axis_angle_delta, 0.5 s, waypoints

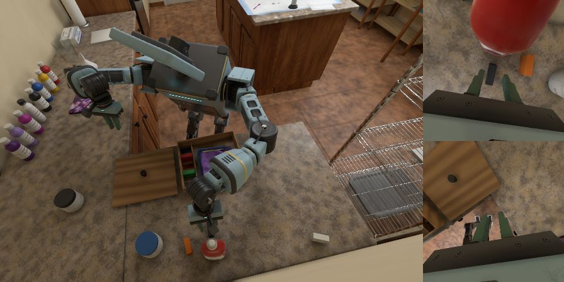R 441 -221 1094, 16 0 -99, 16 -99 2, 22. L 686 296 986, 24 13 -96, 47 -88 0, 40. Base. Camera 825 398 1763, -53 -23 -82, -32 95 -5

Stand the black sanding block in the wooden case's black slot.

right position: 0.0 0.0 0.0
left position: -0.3 0.3 -4.2; rotation: -0.37 -0.58 0.73 0.7
base: 0.0 0.0 0.0
